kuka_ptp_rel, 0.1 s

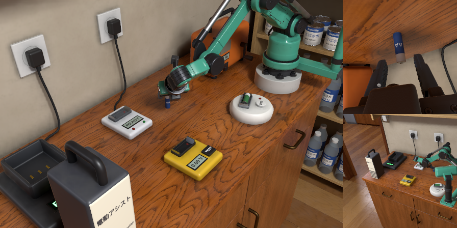R joints 10 57 130 -42 108 -71, 341 -175 57, -42 -58 -70, 81 -59 0, 39. Camera 952 360 565, -62 -53 -58, -64 77 -2

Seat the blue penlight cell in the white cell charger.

PTP_REL {A1 0.14, A2 1.43, A3 1.23, A4 -0.03, A5 -0.09, A6 -0.11}
GRIP(30.0)
